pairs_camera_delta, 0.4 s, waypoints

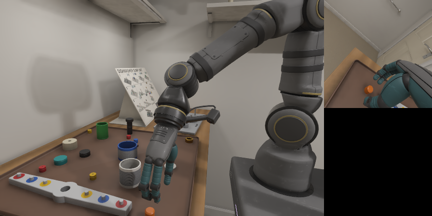R -3 147 334, -2 97 23, -49 19 -85, 38, tips 13 14 105, 20 64 105, 5 65 105. Base. Camera 283, 3 -97 -23

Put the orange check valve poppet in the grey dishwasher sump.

position x=-24 y=+16 z=-9 rotation rx=-0.5 ry=+8.7 rz=+2.3 thumb thumb_x=+0 thumb_y=+0 thumb_z=+0 index index_x=+0 index_y=+0 index_z=+0 middle middle_x=+0 middle_y=+0 middle_z=+0 | base forward=+0 left=+0 turn_left=+0.0
